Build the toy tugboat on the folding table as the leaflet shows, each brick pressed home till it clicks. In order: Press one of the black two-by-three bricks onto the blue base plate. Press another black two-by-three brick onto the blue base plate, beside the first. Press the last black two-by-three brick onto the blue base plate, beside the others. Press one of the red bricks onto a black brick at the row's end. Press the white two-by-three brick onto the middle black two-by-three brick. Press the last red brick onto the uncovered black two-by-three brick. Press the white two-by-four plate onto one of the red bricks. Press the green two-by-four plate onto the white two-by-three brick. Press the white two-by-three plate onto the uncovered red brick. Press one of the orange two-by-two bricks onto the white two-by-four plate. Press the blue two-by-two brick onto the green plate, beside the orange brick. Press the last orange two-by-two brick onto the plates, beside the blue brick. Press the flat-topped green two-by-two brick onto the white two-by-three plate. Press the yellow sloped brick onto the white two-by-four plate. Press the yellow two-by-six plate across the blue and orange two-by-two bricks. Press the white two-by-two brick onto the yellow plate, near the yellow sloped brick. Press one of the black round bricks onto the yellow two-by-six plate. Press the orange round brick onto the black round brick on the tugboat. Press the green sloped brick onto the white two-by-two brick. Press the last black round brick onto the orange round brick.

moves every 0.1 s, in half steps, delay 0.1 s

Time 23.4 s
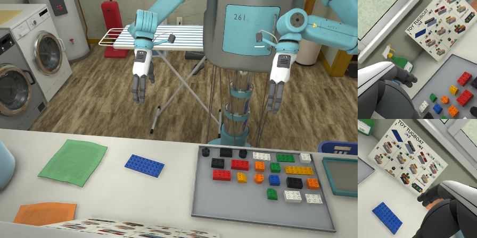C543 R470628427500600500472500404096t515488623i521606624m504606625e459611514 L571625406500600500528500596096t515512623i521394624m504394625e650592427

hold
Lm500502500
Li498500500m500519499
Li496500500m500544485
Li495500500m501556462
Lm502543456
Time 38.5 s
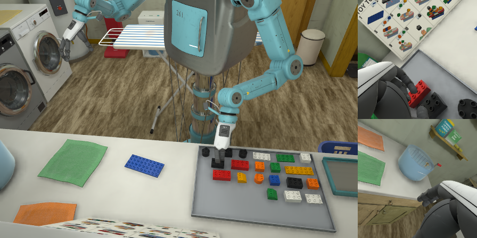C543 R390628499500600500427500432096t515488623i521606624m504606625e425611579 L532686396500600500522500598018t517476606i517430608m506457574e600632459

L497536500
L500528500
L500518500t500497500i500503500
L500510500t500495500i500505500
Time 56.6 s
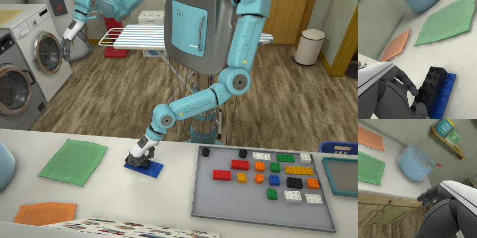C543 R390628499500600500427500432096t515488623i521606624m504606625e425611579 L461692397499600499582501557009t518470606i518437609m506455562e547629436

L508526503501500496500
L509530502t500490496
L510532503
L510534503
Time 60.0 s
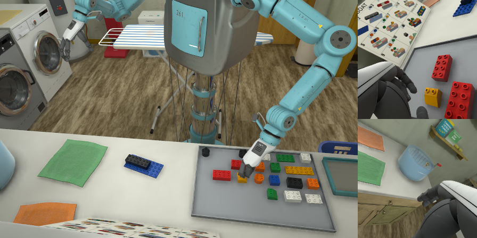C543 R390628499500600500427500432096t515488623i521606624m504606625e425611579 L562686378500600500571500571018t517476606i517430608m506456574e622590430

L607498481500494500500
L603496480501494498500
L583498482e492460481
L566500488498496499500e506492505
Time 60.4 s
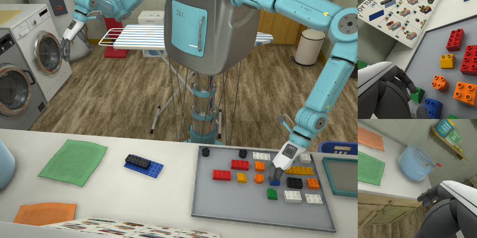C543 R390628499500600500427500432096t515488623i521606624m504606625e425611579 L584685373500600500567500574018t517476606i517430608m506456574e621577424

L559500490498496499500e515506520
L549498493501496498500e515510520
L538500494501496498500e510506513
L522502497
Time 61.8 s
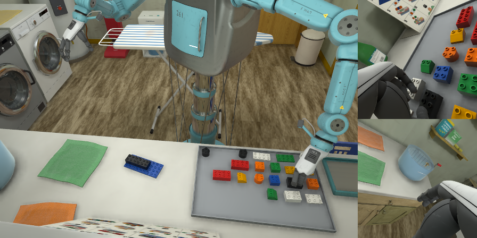C543 R390628499500600500427500432096t515488623i521606624m504606625e425611579 L596690371500600500564500577018t517476606i517430608m506456574e623584428

L499518502t500497500i500503500
L500510500t501495500i501505500
L500506500
L501502498i501505500
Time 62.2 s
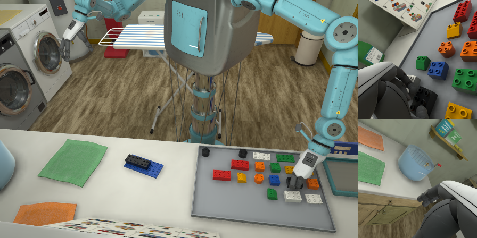C543 R390628499500600500427500432096t515488623i521606624m504606625e425611579 L596693371500600500564500577013t517473606i517433608m506456574e622587428

Li500505500
Lt499498500i500505500
Lt499498500i500505500
Lt499501500i500501500
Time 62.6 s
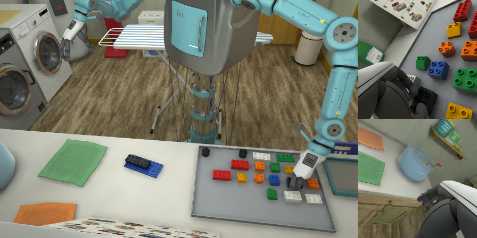C543 R390628499500600500427500432096t515488623i521606624m504606625e425611579 L596693371500600500564500577010t518471607i518438608m506456574e622587428

L502502501t500497498i501504498m500500498
L502502501502500501500t500493497i502507496m500500497
Lt500490496i502509495m500500497
Li502510495m500500497
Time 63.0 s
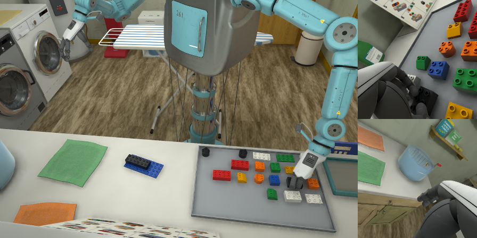C543 R390628499500600500427500432096t515488623i521606624m504606625e425611579 L596693371500600500564500577009t519471607i518437608m506456572e622587428

Lt500490496i502512495m500500497
L500494500m500500497
L500482500i501512494m500500497
L486466502t500491496i501510495m500500497
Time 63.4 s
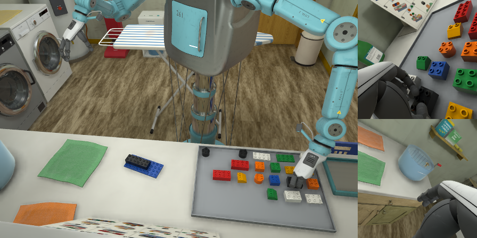C543 R390628499500600500427500432096t515488623i521606624m504606625e425611579 L597691371500600500564500577009t519471607i519438609m506456568e622585428

L460454509t499494497i500507496m500500497
L430458514500504500500t499495497i501506497m500500497
L406476515500506500500m500500497
L394492515500506500500
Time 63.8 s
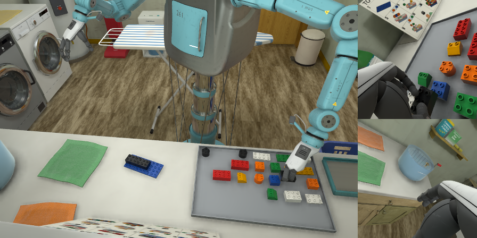C543 R390628499500600500427500432096t515488623i521606624m504606625e425611579 L583684374500600500566500575009t519470607i518438609m506456565e623578427

L389498517499506502500m500499498e479516481
L391498518499506502500t499494497i501508496e477522481
L391498518500506500500t499493496i502509495e474530482
L393500519500506500500t499492496e475544490
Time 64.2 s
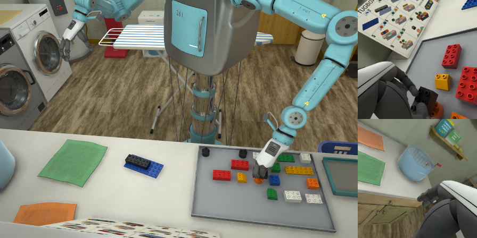C543 R390628499500600500427500432096t515488623i521606624m504606625e425611579 L560684378500600500569500573009t519470607i518438609m506455563e618583423

L391500518500506500500t499491495i502510494e473558496
L388498518502506501500t499492496i502509495e467564497
L388498518500508503500t499495497i501507496e460568499
L389498517499508502500t499496498i501506497e452570500
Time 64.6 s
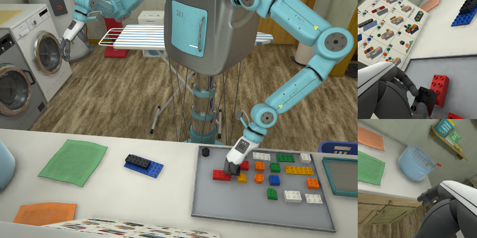C543 R390628499500600500427500432096t515488623i521606624m504606625e425611579 L537684382500600500572500569009t519470607i518438609m506455563e611596422

L389498517500506500500
L391498518500506500500
L391498518499506502500
L391500518499506502500
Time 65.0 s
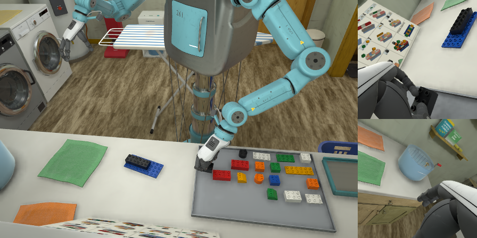C543 R390628499500600500427500432096t515488623i521606624m504606625e425611579 L514683386500600500575500566009t519470607i518438609m506455563e598611422

L391500518500506500500
L391502518500506500500
L391502518499506502500
L397504518499506502500
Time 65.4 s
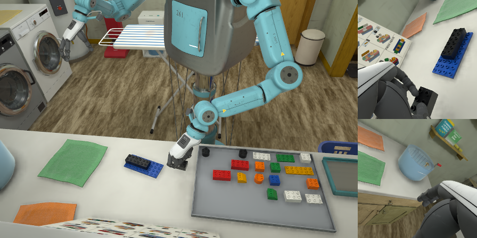C543 R390628499500600500427500432096t515488623i521606624m504606625e425611579 L491684389500600500578500562009t519470607i518438609m506455563e579620423

L402504517500506500500t499495497i502507496
L420506513i501507496
L447508509500504500500t499494497
L473508504t499495497
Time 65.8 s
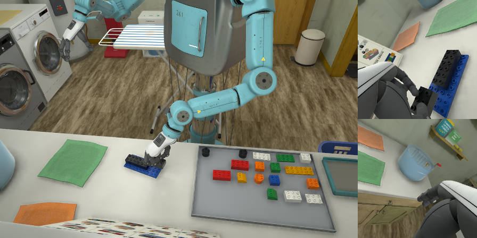C543 R390628499500600500427500432096t515488623i521606624m504606625e425611579 L474685392501600500580499560009t519470607i518438609m506455563e563623425

Lt499496498i501506497
L499500502
hold
hold
hold
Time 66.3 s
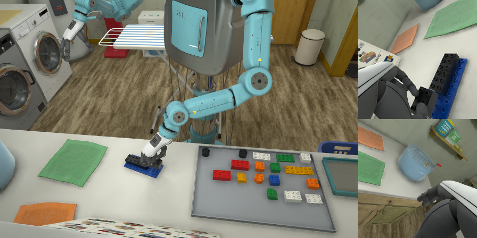C543 R390628499500600500427500432096t515488623i521606624m504606625e425611579 L473686393500600500581500559009t519470607i518438609m506455563e562624425

L499510502502504501500
L496518502503508500500
L496522502501508498500
L497520500
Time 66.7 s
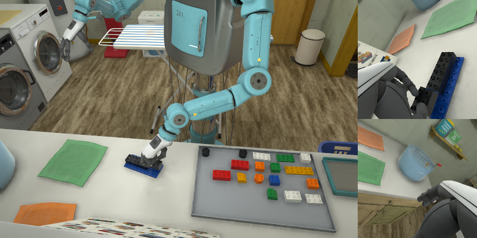C543 R390628499500600500427500432096t515488623i521606624m504606625e425611579 L473689393501600501583499556009t519470607i518438609m506455563e561623425

L497516500
L496510499
L494506498
L497506498
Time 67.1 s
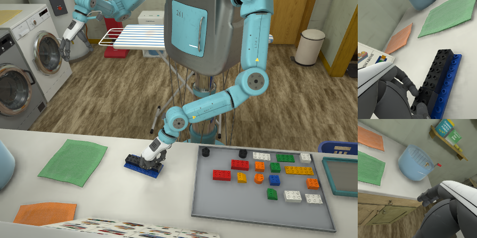C543 R390628499500600500427500432096t515488623i521606624m504606625e425611579 L472691393501600501583499556009t519470607i518438609m506455563e559624426

L497504498
L498504499
L501508498
L503512500i501507496
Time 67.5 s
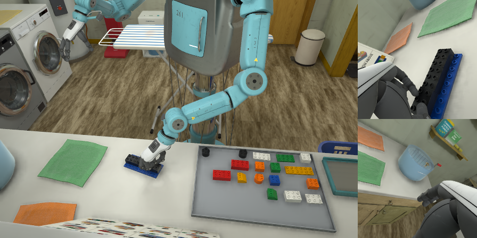C543 R390628499500600500427500432096t515488623i521606624m504606625e425611579 L471692392500600501583499555009t519470607i518438609m506455563e558624426

L504518501501500498500t499494497i502508496
L504522501t499493497i502509496
L506524502t499492497i502510496
L508524503501500496500t499491496i502511495
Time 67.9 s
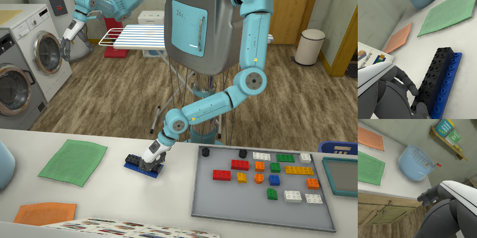C543 R390628499500600500427500432096t515488623i521606624m504606625e425611579 L471693392500600501583499555009t519470606i518437608m506455563e558624426

L508528503t500490496
L509532502
Lt499490496
hold
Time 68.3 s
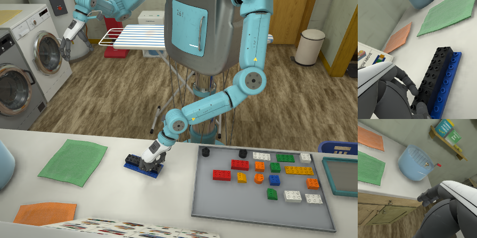C543 R390628500500600500427500432096t515488623i521606624m504606625e425611579 L472693392501600501583499555010t519470606i518437607m506455563e557624426

hold
L506520502501500498500
L504510501t499493498i501509497
L503504500500500500500t500498499i501503499
L500498500t500501500i500499500
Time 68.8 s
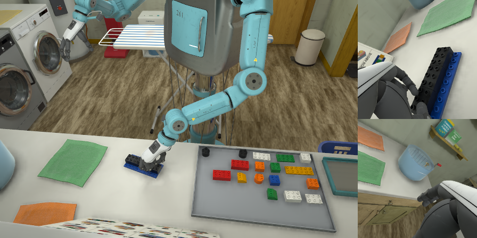C543 R390628499500600500427500432096t515488623i521606624m504606625e425611579 L472693392501600501583499555009t519470606i518437608m506455563e558624426

L500496500t500502500
L500494500t500503500i500498500
L506488499t499505500i499494500m500501503
L515482497t498504500i499494500m500501506e523490487
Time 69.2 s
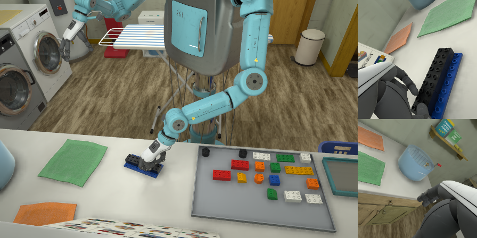C543 R390628499500600500427500432096t515488623i521606624m504606625e425611579 L472691392501600501583499555014t519473606i518435608m506455563e559624426

L542480492500496500500
L568484488500494500500m500500506
L591490485500490500500m500500506
L598492483500486500500t499500500
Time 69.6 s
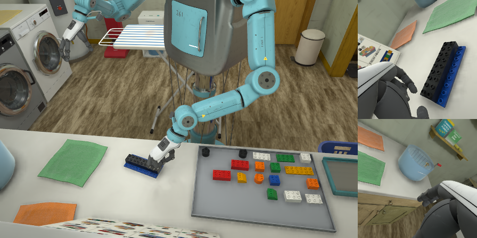C543 R390628499500600500427500432096t515488623i521606624m504606625e425611579 L485688390500600500581499559018t518476606i517430608m506456571e572622424

L601494483500484500500
L601494483500484500500
L603494482500484500500m500500501
L603494482500484500500
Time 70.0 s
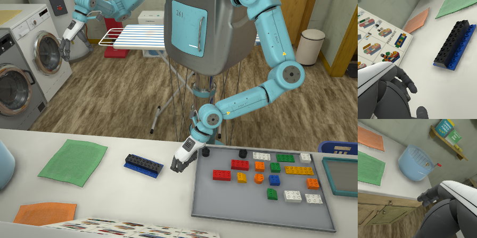C543 R390628499500600500427500432096t515488623i521606624m504606625e425611579 L506686386500600500573500568018t517476606i517430608m506456574e591617424

L602492484500484500500
L601494483500484500500
L592494484500484500500
L582494486500484500500
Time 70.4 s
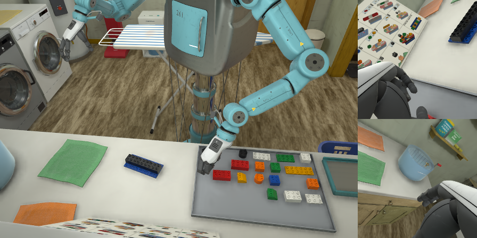C543 R390628499500600500427500432096t515488623i521606624m504606625e425611579 L527685383499600500565500576018t517476606i517430608m506456574e606607426

L560496489500488500500e534462499
L538498494500492500500
L518500497
hold
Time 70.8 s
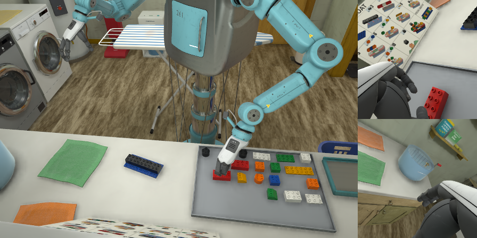C543 R390628499500600500427500432096t515488623i521606624m504606625e425611579 L536684381499600500560501580018t517476606i517430608m506456574e611602426

hold
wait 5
L500500500500498500500
hold
hold
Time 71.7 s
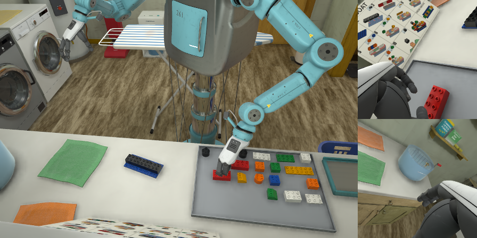C543 R390628499500600500427500432096t515488623i521606624m504606625e425611579 L537684381499600500559500581018t517476606i517430608m506456574e611602426

L500514500
L499526502
L499534502
L499534502498502499500
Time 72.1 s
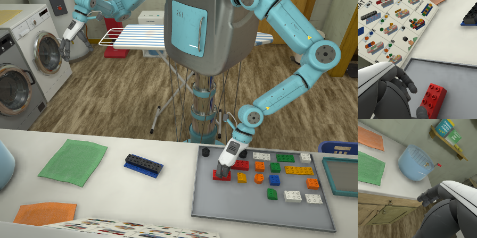C543 R390628499500600500427500432096t515488623i521606624m504606625e425611579 L536689381499600500559500581018t517476606i517430608m506456574e610605427

L499526502
L500518500t501497500i500503500
L501510498t501495500i500505500
L500506500i500505500
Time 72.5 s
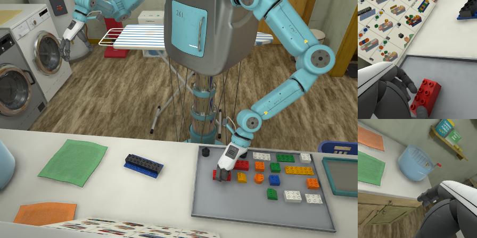C543 R390628499500600500427500432096t515488623i521606624m504606625e425611579 L536693381500600500560500580015t517474606i517433608m506456574e608608428

L500502500i500505500
Li501505500
Lt500498500i501505500
Lt499498500i500499500
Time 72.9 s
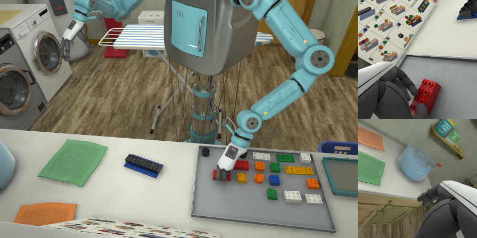C543 R390628499500600500427500432096t515488623i521606624m504606625e425611579 L536693381500600499560501580010t518471606i518437608m506456574e608609428

Lt499496500
Lt499499499i500503498
Lt500496498i501508497m500500497
L501494498t500493496i502512495
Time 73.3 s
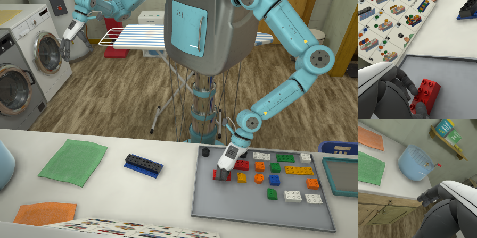C543 R390628499500600500427500432096t515488623i521606624m504606625e425611579 L536693381500600499560501580009t518470606i518436608m506456574e608609428

L502482501t500491496m500500497
L486466504t500491496i502510496m500500497
L463454509501502498500t499495498i501506498m500500497
L435456515500506500500t499496498m500500497
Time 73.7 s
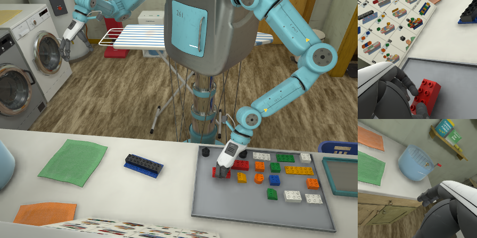C543 R390628499500600500427500432096t515488623i521606624m504606625e425611579 L533687382500600500560500580009t519470607i518437608m507456569e608606427

L411476522500510500500m500500497
L398492526502510501500m500500497
L392498527502510501500m500500497
L394500528500510500500
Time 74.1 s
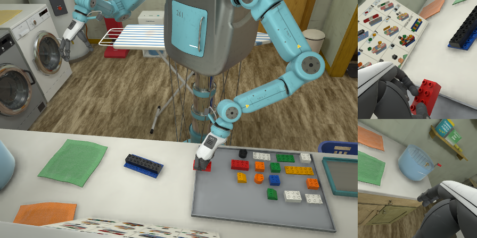C543 R390628499500600500427500432096t515488623i521606624m504606625e425611579 L513684387500600500565500576009t518470607i518437609m507456566e597615426

L395500526500512500500m500500497
L395500526500512500500
L395502526500510500500
L395502526499510502500
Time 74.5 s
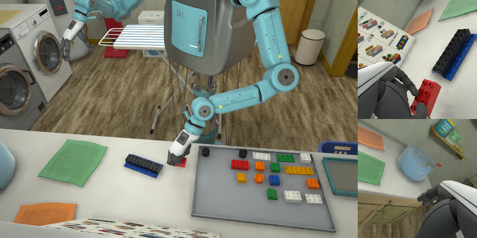C543 R390628499500600500427500432096t515488623i521606624m504606625e425611579 L491684393500600500571499570009t518470607i518437609m507456563e578624427

L395502526499510502500e408514503
L395500526500510500500t499495498i501507497m500499500
L393500525500510500500t500494497i502508496
L398502526500510500500t500493497i502509496
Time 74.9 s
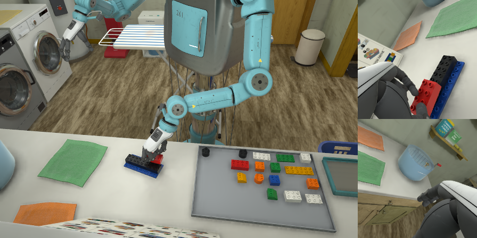C543 R390628499500600500427500432096t515488623i521606624m504606625e425611579 L468684398501600500576499565009t518470607i518437609m507455563e558626428

L404502524499510502500t500492496i502510495
L424500519499510502500t500491495i502511494
L449500513500508500500t500490495
L472500506t499492496i501510495
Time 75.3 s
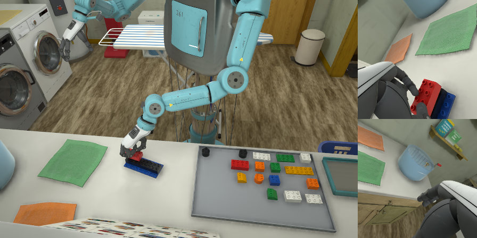C543 R390628499500600500427500432096t515488623i521606624m504606625e425611579 L452684403501600500581500559009t519470607i518437609m507455563e542624431

L490500503t499495497i501507496m500500499
Lt499496498i501506497
L500500500
hold
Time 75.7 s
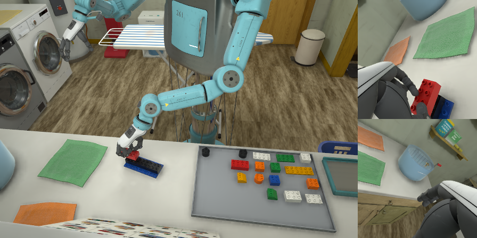C543 R390628499500600500427500432096t515488623i521606624m504606625e425611579 L450685403501600500581500559009t519470607i518437609m507455562e540623432

hold
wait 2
L499504502500504500500
L499508502500508500500
L497508500
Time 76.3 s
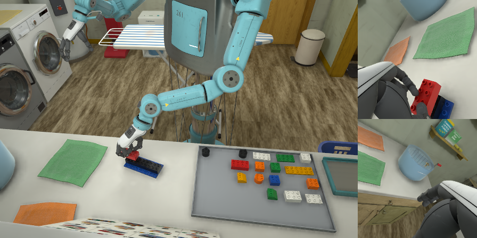C543 R390628499500600500427500432096t515488623i521606624m504606625e425611579 L450685403501600500582500557009t519470607i518437609m507455562e540623432

L500508497
L500508497
L498506499
L498504499
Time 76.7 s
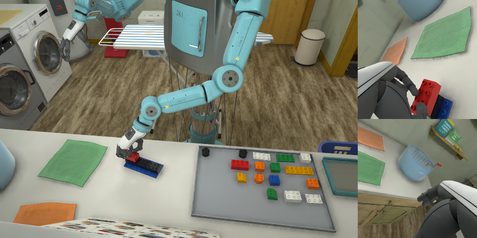C543 R390628499500600500427500432096t515488623i521606624m504606625e425611579 L450687403500600500583500556009t519470607i518437609m507455562e539623432

L500504497
L501508498
L501514498t498495497i501507496
L503518500t498494497i501508496m500500501
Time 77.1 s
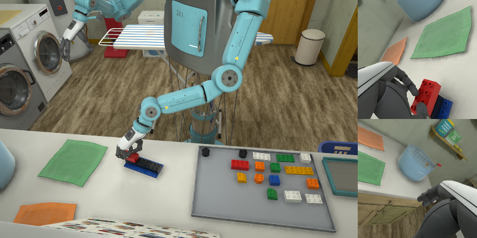C543 R390628499500600500427500432096t515488623i521606624m504606625e425611579 L450687402500600500583500556009t519470606i518437608m507455562e539623432

L506522499500500497500t499493497i502509495
L507526501i502510495
L507530501t499491497i502511495
L510530500501500496500t500491496
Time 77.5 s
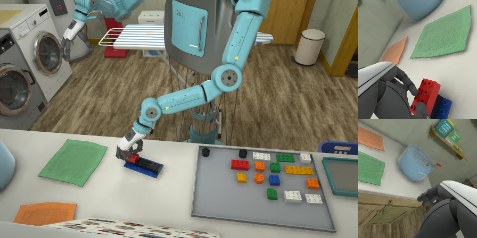C543 R390628499500600500427500432096t515488623i521606624m504606625e425611579 L450688402500600499583500556009t519470606i518437608m507455563e539623432

L510532500
hold
L510532500
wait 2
L507522501
L506512499501500498500t500493498i502509497
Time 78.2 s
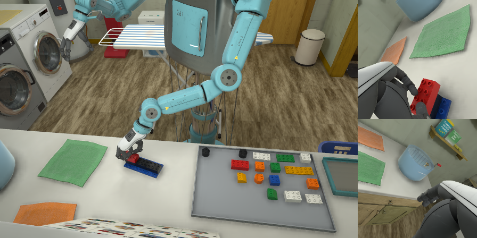C543 R390628500500600500427500432096t515488623i521606624m504606625e425611579 L450688402500600499583500555009t519470605i518436607m507455563e538623432

L503504500500500500500t500498499i501503499
L502498501t500501500i500499500
L502496501500500500500t499502500
L501494498t499503501i499498500
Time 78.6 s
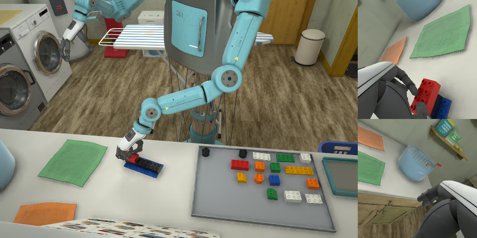C543 R390628499500600500427500432096t515488623i521606624m504606625e425611579 L450688403501600499583500555010t519470606i518436607m507455563e539623432

L507488498t499505500i499495500m500501503
L518482494500496500500i499495500m500501506
L548484485500494500500t499503500
L580490474500492500500i500498500m500500506
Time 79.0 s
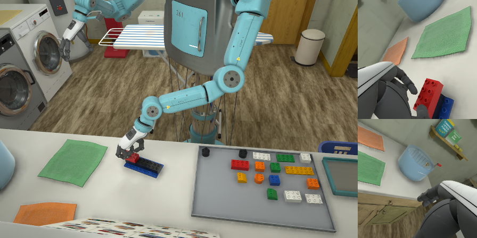C543 R390628499500600500427500432096t515488623i521606624m504606625e425611579 L453685402500600499582500557016t518475606i517431608m507456567e545624430

L602496468500492500500m500500505e598502473
L607498468500492500500m500500505
L609500466502492501500
L607502465502492501500
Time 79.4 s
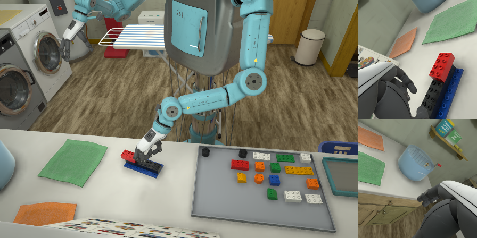C543 R390628499500600500427500432096t515488623i521606624m504606625e425611579 L474684395500600499579501561018t518476606i517430608m507456573e566624426

L610502465500492500500
L609500466501492498500
L609500466501492498500
L607502465500492500500
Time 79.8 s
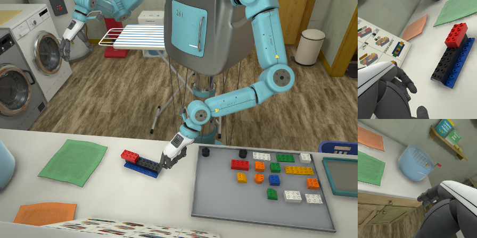C543 R390628499500600500427500432096t515488623i521606624m504606625e425611579 L497684388500600500575500566018t517476606i517430608m507456574e586618424

L609502466500492500500
L609500466500492500500
L609500466500492500500
L609502466501492498500e560434492
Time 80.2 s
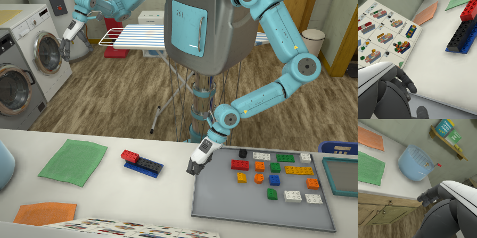C543 R390628499500600500427500432096t515488623i521606624m504606625e425611579 L520684381499600499571501570018t517476606i517430608m507456574e602608423

L610502465501492498500
L608500463500492500500
L609500466500492500500
L609502466500492500500
